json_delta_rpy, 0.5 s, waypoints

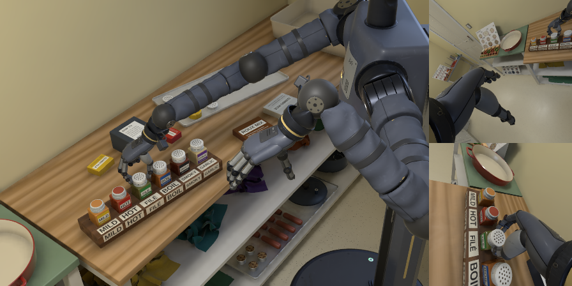R 733 20 113, 0 0 -100, 98 18 0, 40, tips 15 18 124, 24 73 126, 6 73 125, -10 43 56, -22 42 51. L 373 440 463, 0 0 -100, -100 0 0, 96, tips 15 12 123, 21 -106 124, 4 -106 125, -13 -107 122, -28 -104 102. Base. Camera 409 1328 1238, 5 -79 -61, -100 -1 -6

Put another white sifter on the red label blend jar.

{"right": {"position": {"x": -1.4, "y": -4.1, "z": 12.1}, "rotation": {"roll": 0.0, "pitch": 0.1, "yaw": 0.0}, "grip": 0.64, "thumb": {"thumb_x": 0.0, "thumb_y": -8.5, "thumb_z": 0.0}, "index": {"index_x": 0.0, "index_y": 12.2, "index_z": -0.4}, "middle": {"middle_x": 0.0, "middle_y": 12.3, "middle_z": -0.1}, "ring": {"ring_x": 0.0, "ring_y": -1.0, "ring_z": 4.0}, "little": {"little_x": 0.9, "little_y": -2.2, "little_z": 5.2}}, "left": {"position": {"x": 0.5, "y": -0.1, "z": -0.1}}}
